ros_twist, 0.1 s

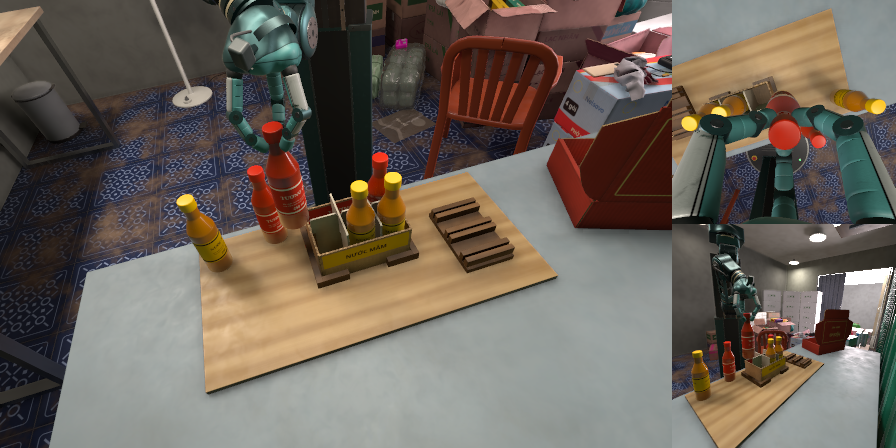R 506 -8 1111, 29 -1 -96, -43 -89 -13, 19, tips 0 -17 151, 15 9 151, -16 9 151. Base. Camera 913 137 1398, -65 -12 -75, -8 99 -8

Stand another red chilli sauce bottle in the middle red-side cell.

twist: {linear: {x: -0.136, y: 0.170, z: 0.010}, angular: {x: -0.03, y: 0.06, z: 0.25}}
gripper: {position: 0.004}
thumb: {thumb_x: 0.000, thumb_y: 0.000, thumb_z: 0.000}
index: {index_x: 0.000, index_y: 0.000, index_z: 0.000}
middle: {middle_x: 0.000, middle_y: 0.000, middle_z: 0.000}
cmd_vel: {linear: {x: 0.000, y: 0.000}, angular: {z: 0.00}}
